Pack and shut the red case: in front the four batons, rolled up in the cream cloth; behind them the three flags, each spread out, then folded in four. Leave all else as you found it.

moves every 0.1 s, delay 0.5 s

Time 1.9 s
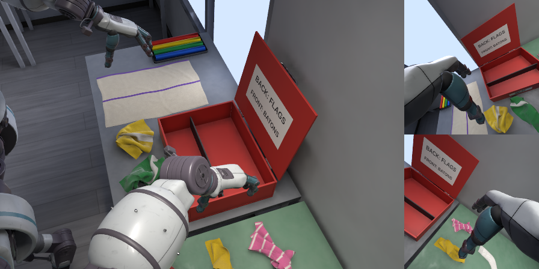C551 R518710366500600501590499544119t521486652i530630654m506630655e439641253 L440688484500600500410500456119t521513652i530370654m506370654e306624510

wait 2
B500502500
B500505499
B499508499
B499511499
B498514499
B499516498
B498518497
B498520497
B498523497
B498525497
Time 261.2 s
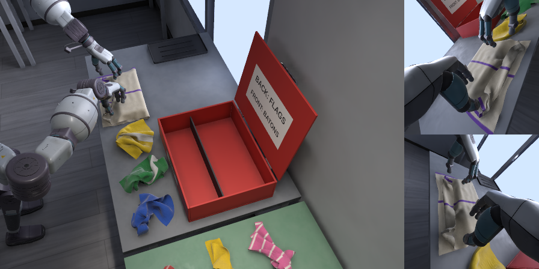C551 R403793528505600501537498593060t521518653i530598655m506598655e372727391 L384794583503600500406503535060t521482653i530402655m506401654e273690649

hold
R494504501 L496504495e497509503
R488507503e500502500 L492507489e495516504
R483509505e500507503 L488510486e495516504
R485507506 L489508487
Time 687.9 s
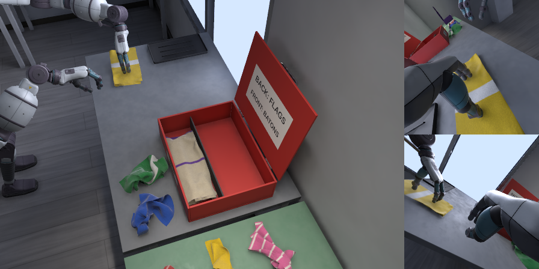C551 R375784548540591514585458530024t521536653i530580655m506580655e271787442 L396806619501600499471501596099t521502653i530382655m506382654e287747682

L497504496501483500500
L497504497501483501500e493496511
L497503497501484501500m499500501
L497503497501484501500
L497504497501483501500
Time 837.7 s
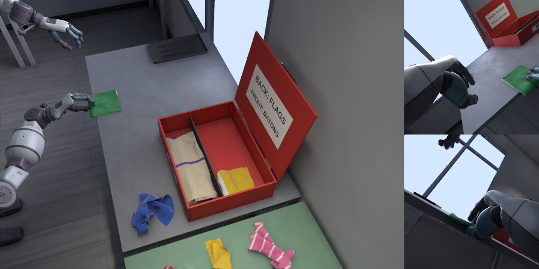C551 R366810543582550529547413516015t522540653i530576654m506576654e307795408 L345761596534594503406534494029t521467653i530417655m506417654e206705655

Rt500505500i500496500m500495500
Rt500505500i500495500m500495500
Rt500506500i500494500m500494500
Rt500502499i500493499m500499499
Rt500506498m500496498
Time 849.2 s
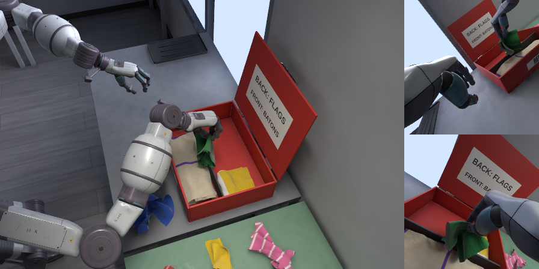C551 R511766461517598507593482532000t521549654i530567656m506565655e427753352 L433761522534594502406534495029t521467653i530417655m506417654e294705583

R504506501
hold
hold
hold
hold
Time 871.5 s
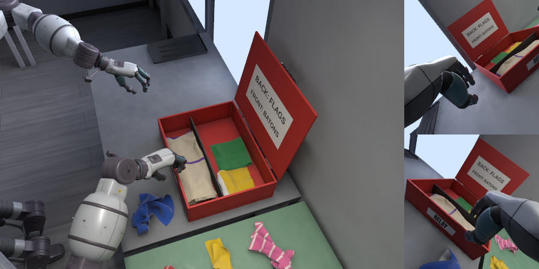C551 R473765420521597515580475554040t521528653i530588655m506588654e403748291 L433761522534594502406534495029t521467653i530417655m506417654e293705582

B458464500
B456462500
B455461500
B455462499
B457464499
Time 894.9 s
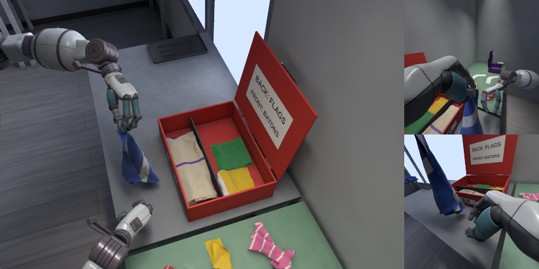C551 R442775387461571558582498557024t521536653i530580654m506580654e372766253 L439710429494577437420535549000t521449651i530431654m506430652e316699504

R506501509512497511500 L501494499500512501500
R507500509512497510500 L502494500500511501500
R506502509512497510500 L501495500500510501500
R506501510513497510500 L501495500500508500500
R506501510513497511500 L500495500500507500500e512500486
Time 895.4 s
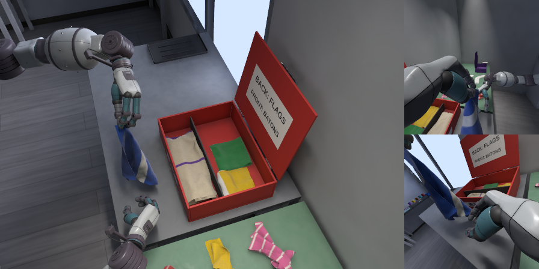C551 R444774392447549569579500561024t521536653i530580654m506580654e371775262 L439706429480577440434535567000t521449651i530431654m506430652e328703495

R506502511512497511500 L500497500501505500500e511504488
R505501510511498510500 L500499500501503500500
R503501507508498506500
hold
hold
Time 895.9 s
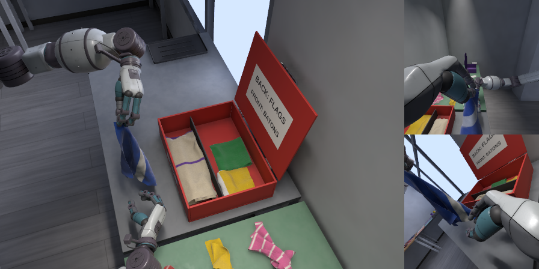C551 R447774397436523574576500566024t521536653i530580654m506580654e370782275 L439703429470577443445535576000t521449651i530431654m506430652e336702487

hold
hold
L501500500
hold
hold
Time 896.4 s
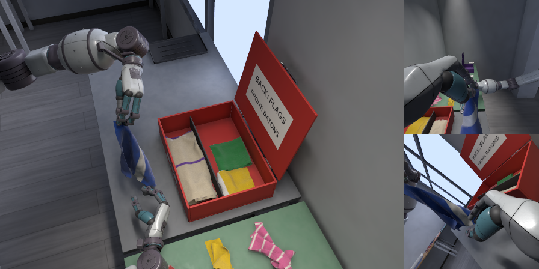C551 R448773400433508574574499568024t521536653i530580654m506580654e370786283 L439703429469577445447534578000t521448651i530431654m506430652e338703485

hold
hold
hold
hold
hold
R494500504500503501500t500502500i500498500m500498500
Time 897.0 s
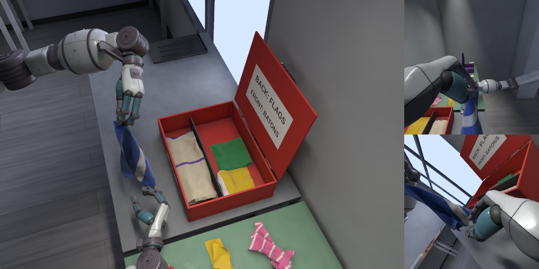C551 R448773400433509574574499567024t521536653i530580654m506580654e370786283 L439703429469577445447534578000t521448651i530431654m506430652e338703484

R489500508501505501500t500504499i500499500m500499500
R485501511501507501500t500508498i500496499m500499499e486511489
R486499512502507501500t500501500i500501500m500501500
R486500512501507501500t500502500i500499500m500499500
R487501512502506501500t500504499i500497499m500498500
R488500512502506501500t501507498i500495499
R488500513502507501500t500496501i500501501m500499501
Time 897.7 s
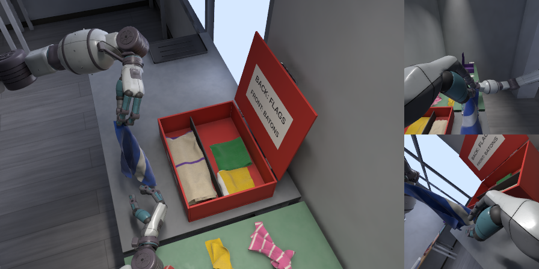C551 R445773403437508577577500563018t522540653i530578654m506579654e366789280 L439703429469577445447534578000t521448651i530431654m506430652e338703484

R488499514501507501500m500500501
R489500513501506501500
R493500509501504501500
hold
hold
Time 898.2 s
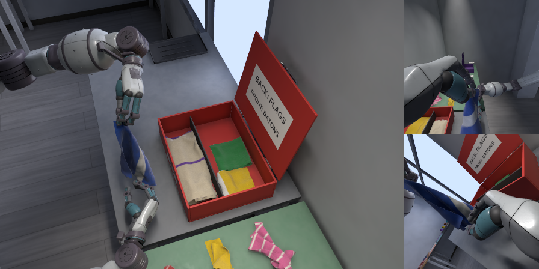C551 R439773409446505584584499554012t522544652i530575654m506578654e360794277 L439703429469577445447534578000t521448651i530431654m506430652e338703484

hold
hold
hold
R498500503500499500500
R497500507500498500500
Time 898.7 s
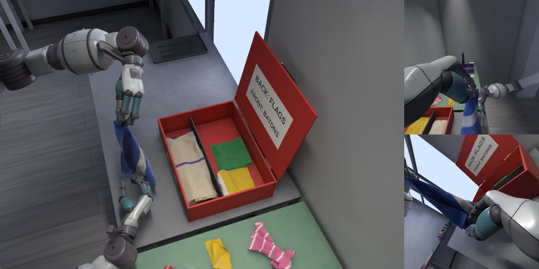C551 R436773413451503587587500549019t521538653i530578655m506578655e357796277 L439703429469577445447534578000t521448651i530431654m506430652e338703484

R496500510500497500500
R496500510500497500500
R496500509500497500500
R495499509500497500500
R495499509500497500500
R495500509500497500500t500503500i500497500m500498500e506497505
R497500506500497500500t500506500i500494500m500495500e505497503
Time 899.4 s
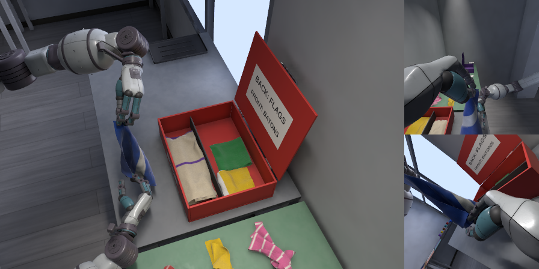C551 R435773416449503586586500551019t521538653i530578655m506578655e358796280 L439703429469577445447534578000t521448651i530431654m506430652e338703484

Rt500506500i500494500m500495500e503498501
Rt500505500i500493500m500494500
Rt500505500i500493500m500494500
R500500500500499499500t500505500i500493500m500494500
Rt500505500i500493499m500494500
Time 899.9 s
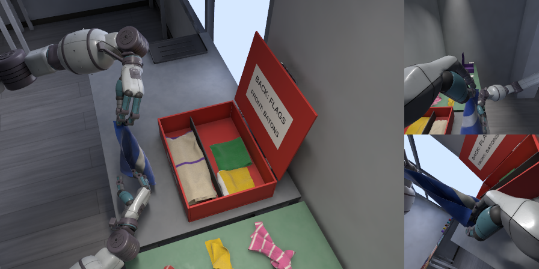C551 R432773420444503583583500556017t521540653i530576655m506577655e360795283 L439703429469577445447534578000t521448651i530431654m506430652e338703484

Rt500505500i500493499m500494500
Rt500507499m500494499
Rt500507498i500493498m500497499
Rt501514495i499489496m500495497
Rt502520493i499485494m500494496
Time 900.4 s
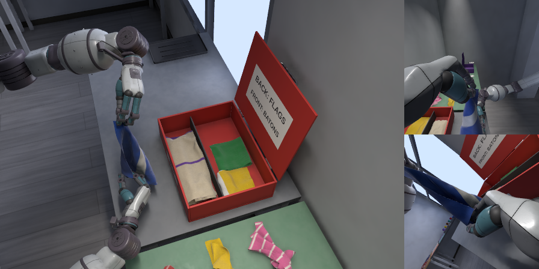C551 R432773420443503582582499557000t522547654i530567656m506567655e361795283 L439703429469577445447534578000t521448651i530431654m506430652e338703484

Rt502521493
hold
Ri498487495
hold
hold
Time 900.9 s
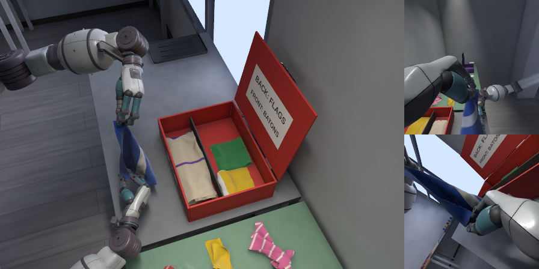C551 R432773420443503582582499557000t520547654i530564655m506563655e361795283 L439703429469577445447534578000t521448651i530431654m506430652e338703484

hold
hold
R500500499
hold
hold
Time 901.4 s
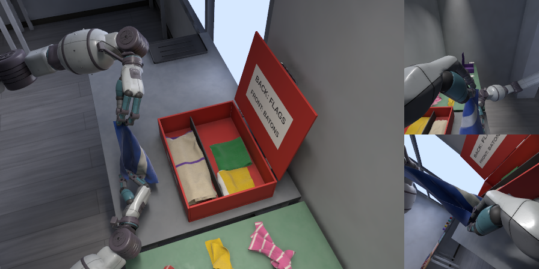C551 R432773420443503582582499557000t519549654i531563655m505563654e361795283 L439703429469577445447534578000t521448651i530431654m506430652e338703484

hold
hold
hold
hold
hold
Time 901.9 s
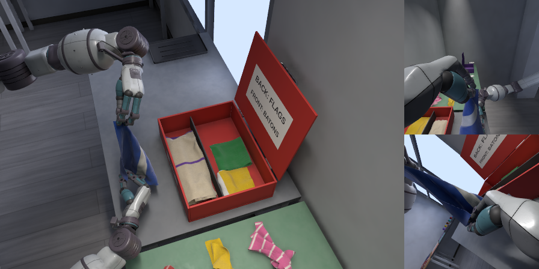C551 R432773420443503582582499557000t519549654i531563655m505563654e361795283 L439703429469577445447534578000t521448651i530431654m506430652e338703484

hold
R502499497498500499500 L498502500
R504497494496500498500 L496504501500499500500
R507494489494501496500 L496506502500497500500
R508493487492502495500 L496507503500496500500
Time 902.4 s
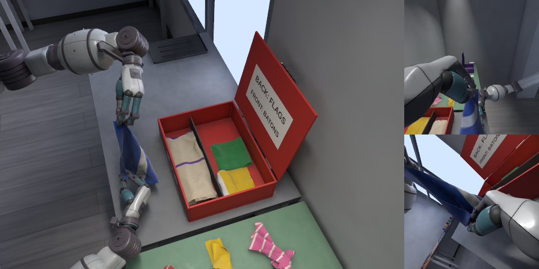C551 R432773420443503582582499557000t519549654i531563655m505563654e361795283 L439703429469577445447534578000t521448651i530431654m506430652e338703484

R511493484491502494500 L496509504499496500500
R513492482490502493500 L496510504499495500500
R514491481489502492500 L496511505500495500500
R514490480488503492500 L495511506500495500500
R512491481488503493500 L495510505500495500500
R511491483489502494500 L495510504500496500500
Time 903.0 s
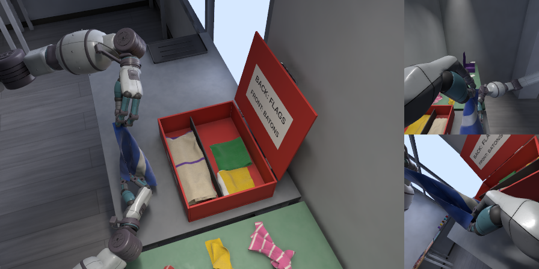C551 R435771416445514582583500556000t519549654i531563655m505563654e365788276 L437706430471577444444534576000t521448651i530431654m506430652e334706489

R507495490493501496500 L497506502500497500500
hold
R500501500
hold
hold
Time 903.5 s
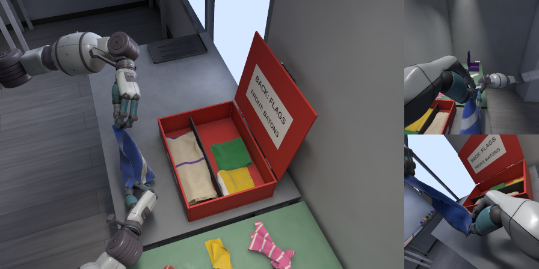C551 R442768406451536580585500552000t519549654i531563655m505563654e372776266 L435711432476577441438534571000t521448651i530431654m506430652e328710495

hold
hold
hold
hold
hold
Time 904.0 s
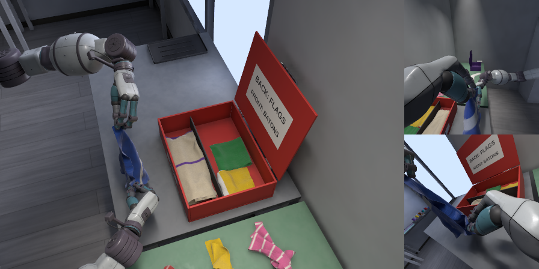C551 R443767404453540578585500552000t519549654i531563655m505563654e373775265 L435712433477577441437534569000t521448651i530431654m506430652e327710496

hold
hold
hold
hold
hold
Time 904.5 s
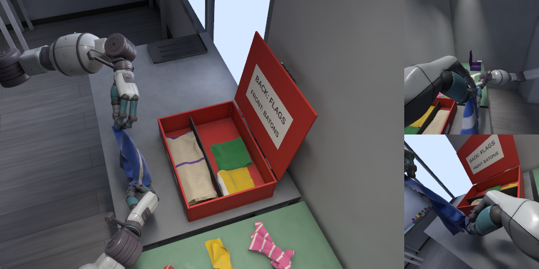C551 R443767404453540578585500552000t519549654i531563655m505563654e373775265 L435712433477577441437534569000t521448651i530431654m506430652e327710496

hold
hold
hold
hold
hold
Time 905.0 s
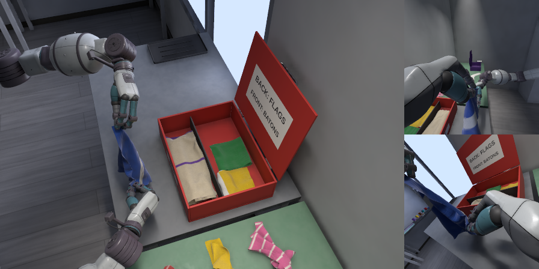C551 R443767404453540578585500552000t519549654i531563655m505563654e373775265 L435712433477577441437534569000t521448651i530431654m506430652e327710496

hold
hold
hold
R500497496498501497500 L498501503499498500500
R501494493495502495500 L496502506498495501500
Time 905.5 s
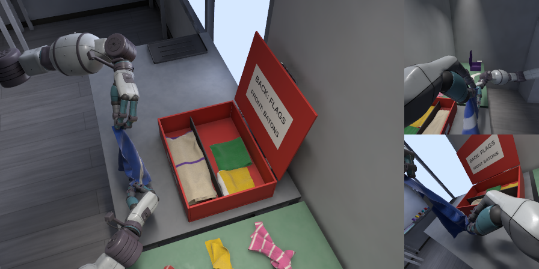C551 R443767404453540578585500552000t519549654i531563655m505563654e373775265 L435712433477577441437534569000t521448651i530431654m506430652e327710496

R500490489493504493500 L494503509498492501500
R499488489492504493500e505479481 L492502509498490501500
R498486486491504492500 L490504509497489501500
R498485485490505491500 L488505509497488501500e467505522
R496485484489505490500 L487507509496487501500e463505523
R494482485488505489500 L485507509496486501500
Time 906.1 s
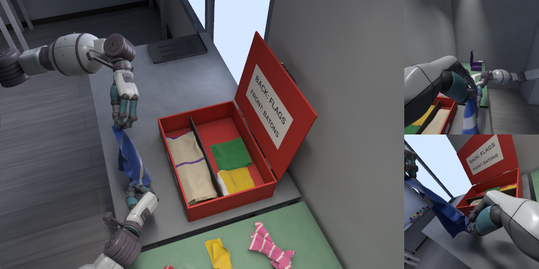C551 R444766402456546577586498550000t519549654i531563655m505563654e374772261 L434712434479576439434535566000t521448651i530431654m506430652e323712499

R492480484487505489500 L484509508496486501500
R491480484487506489500 L483509507496486501500
R490480484487506488500 L482510506496486501500
R489478485488505488500 L481512505496485501500
R488477485487505488500 L480513504496485501500
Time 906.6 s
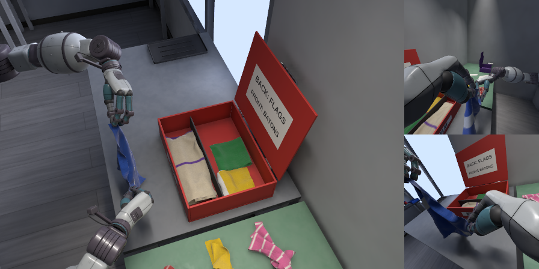C551 R443760395471564571590492544000t519549654i531563655m505563654e375761251 L429715438490572432421536549000t521448651i530431654m506430652e307715510

R487477486487505489500 L480512502496486501500
R485478487488506489500 L480513500496486501500
R485478488488506489500 L481513499497487501500e464489510
R485479489488505490500 L481513498497487501500
R485479491489504491500e509481503 L482512498497488501500
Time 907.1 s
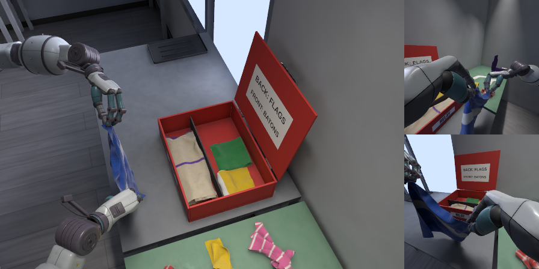C551 R440750386492581557591483537000t519549654i531563655m505563654e377751245 L421720441507568427411537526000t521448651i530431654m506430652e286717518

R485481492490504492500e509483504 L483513497497489502500
R486483493491504492500e509484507 L485511497498490501500
R488486495491504493500 L487510497498491501500
R490487496493503494500 L488507496498492501500
R493493498 L492504497
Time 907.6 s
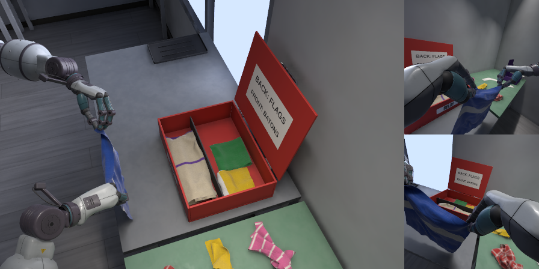C551 R433739379514591539591472532000t519549654i531563655m505563654e380743245 L412726441523563426407536502000t521448651i530431654m506430652e269712523

R497498499498501499500
hold
hold
R501500500
hold
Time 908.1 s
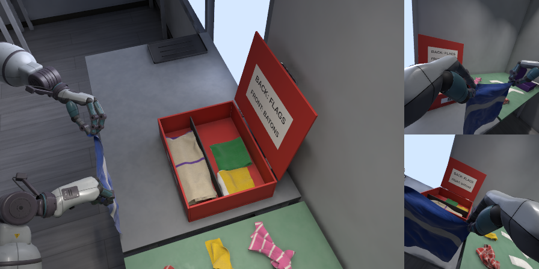C551 R428732376527593526589465531000t519549654i531563655m505563654e383738247 L405731439534560428407534485000t521448651i530431654m506430652e260705524

hold
hold
hold
hold
hold
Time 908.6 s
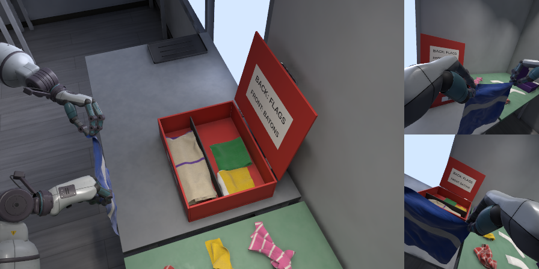C551 R427732375528593524589466531000t519549654i531563655m505563654e384738248 L405731439534561428407534485000t521448651i530431654m506430652e260705524

hold
hold
hold
hold
hold
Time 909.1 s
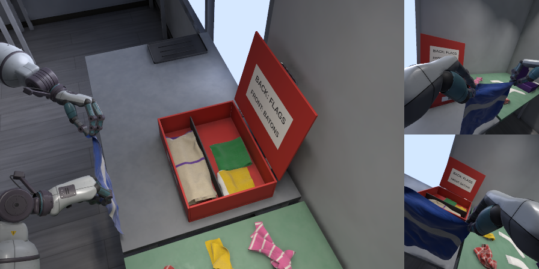C551 R427732375528593525589466531000t519549654i531563655m505563654e384738248 L405731439534561428407534485000t521448651i530431654m506430652e260705524

hold
hold
hold
hold
hold
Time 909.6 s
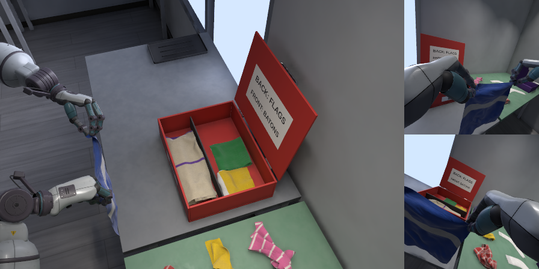C551 R427732375528593525589466531000t519549654i531563655m505563654e384738248 L405731439534561428407534485000t521448651i530431654m506430652e260705524

hold
hold
hold
hold
hold
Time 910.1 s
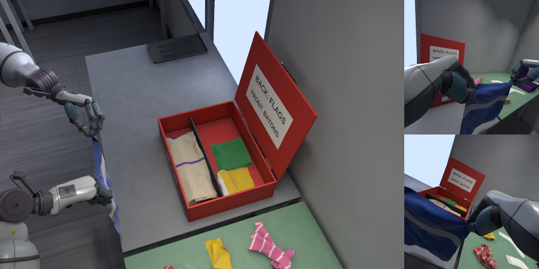C551 R427732375528593525589466531000t519549654i531563655m505563654e384738248 L405731439534561428407534485000t521448651i530431654m506430652e260705524

B500502500
B500504500
B500507500
B500509500
B500512500
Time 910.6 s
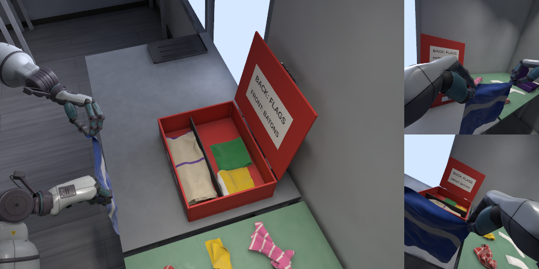C551 R427732375528593525589466531000t519549654i531563655m505563654e384738248 L405731439534561428407534485000t521448651i530431654m506430652e260705524

B500514500
B499516500
B499519500
B499521500
B500524500
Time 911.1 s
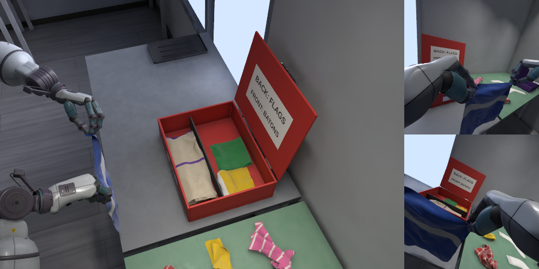C551 R426732378527593525589466531000t519549654i531563655m505563654e383738251 L404731442534561428407534485000t521448651i530431654m506430652e259705528

B499526500
B499528500
B499530501
B499532501
B499533500
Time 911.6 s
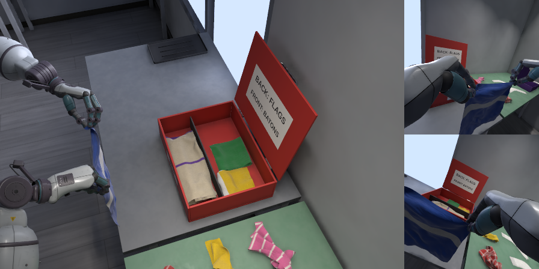C551 R423732386528593525589466531000t519549654i531563655m505563654e379738260 L401731450534561428407534485000t521448651i530431654m506430652e256705537

B499535500
B499537500
B498538500
B498539500
B499540500
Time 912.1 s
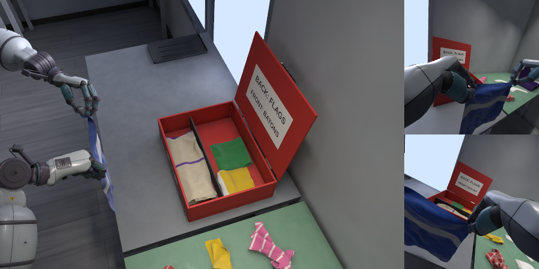C551 R418732401527593525589466531000t519549654i531563655m505563654e374738274 L395731464534561428407534485000t521448651i530431654m506430652e250705551

B499542500
B499542500
B498543501
B498543501
B498544500
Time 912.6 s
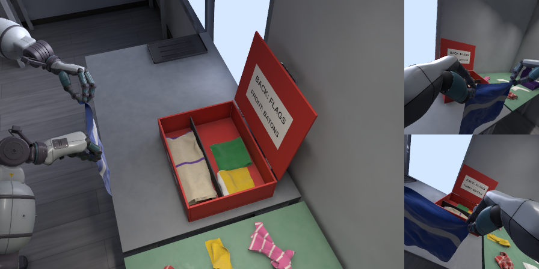C551 R411732418527593525589466531000t519549654i531563655m505563654e367738292 L389731482534561428407534485000t521448651i530431654m506430652e243705569

B499544500
B499544500
B499544500
B498544500
B498543500
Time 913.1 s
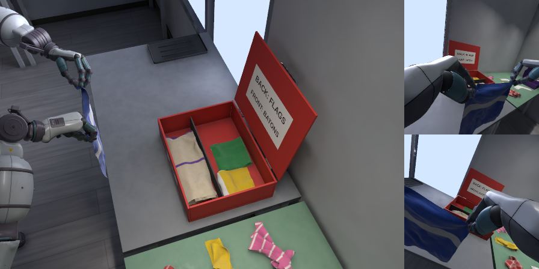C551 R403732438527593525589466531000t519549654i531563655m505563654e359738313 L381731502534561428407534485000t521448651i530431654m506430652e235705589

B498542500
B499541500
B499541500
B499540501
B499539500
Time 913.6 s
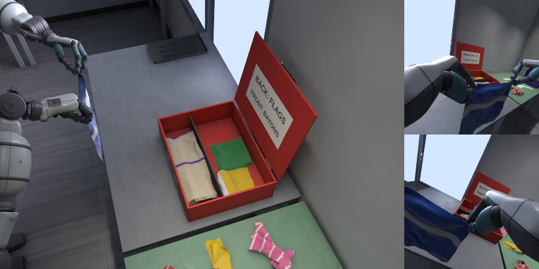C551 R396732459527593525589466531000t519549654i531563655m505563654e351738333 L373731522534561428407534485000t521448651i530431654m506430652e227705609

B499537500
B498535500
B498534501
B499532500
B499531500
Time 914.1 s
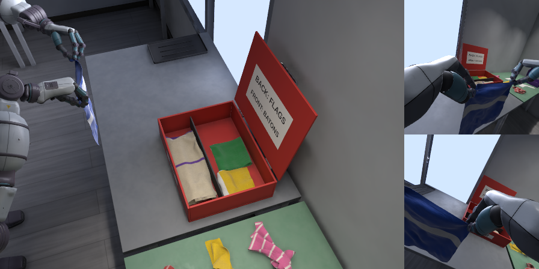C551 R388732478527593525589466531000t519549654i531563655m505563654e344738352 L366731542534561428407534485000t521448651i530431654m506430652e220705628

B499529500
B499527500
B499524500
B499521500
B499519500
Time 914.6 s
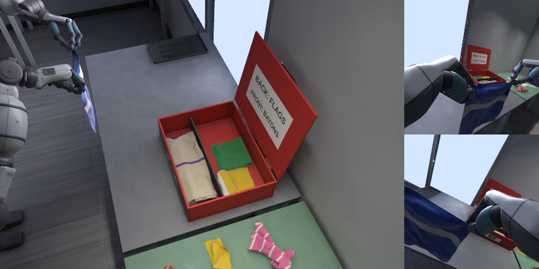C551 R382732494527593525589466531000t519549654i531563655m505563654e338738368 L359731558534561428407534485000t521448651i530431654m506430652e213705644

B500517500
B500515500
B500513500
B500510500
B500507500
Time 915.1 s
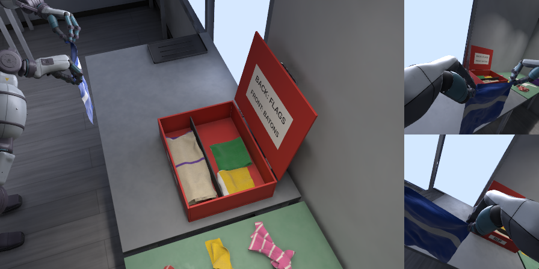C551 R377732506527593525589466531000t519549654i531563655m505563654e334738379 L355731569534561428407534485000t521448651i530431654m506430652e209705655

B500504500
hold
hold
hold
hold
